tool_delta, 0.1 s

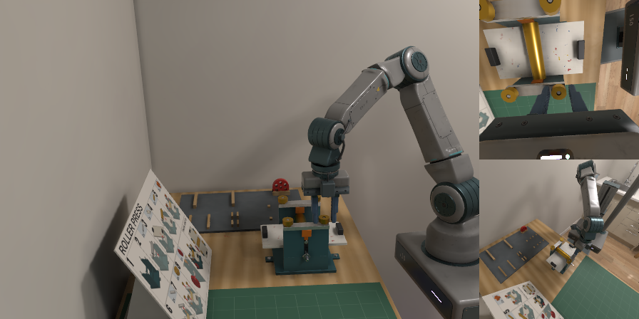R 190 593 1133, 0 100 0, 100 0 2, 35. Base. Camera 753, -1 35 94, 100 4 0

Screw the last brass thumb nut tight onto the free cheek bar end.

R500500500500500496506 B500500500
